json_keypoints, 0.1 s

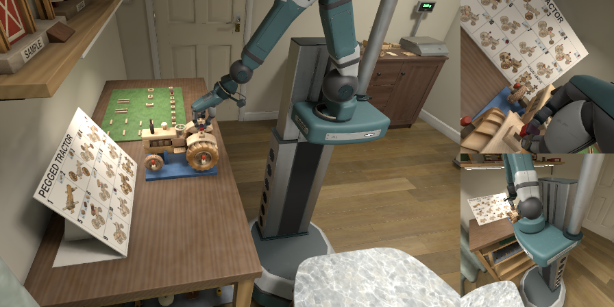R 5 -462 1039, -14 -8 -99, 3 -100 8, 1, tips 14 35 124, 16 58 126, 6 45 63. Base. Camera 870 -548 1560, -79 18 -59, 19 98 4
{"arm": {"points": [21.5, -452.5, 1157.7, 4.5, -451.7, 1038.5, 5.2, -472.8, 1040.1], "thumb": [13.8, 35.2, 123.7], "index": [16.4, 58.2, 125.5], "middle": [6.3, 44.6, 63.0]}, "base": [0.0, 0.0, 0.000]}

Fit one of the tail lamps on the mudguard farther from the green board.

{"arm": {"points": [22.7, -451.7, 1150.4, 5.1, -452.6, 1031.3, 5.9, -472.5, 1033.0], "thumb": [15.3, 49.1, 118.9], "index": [18.7, 42.4, 119.5], "middle": [6.3, 44.7, 63.0]}, "base": [0.2, 0.0, 0.000]}
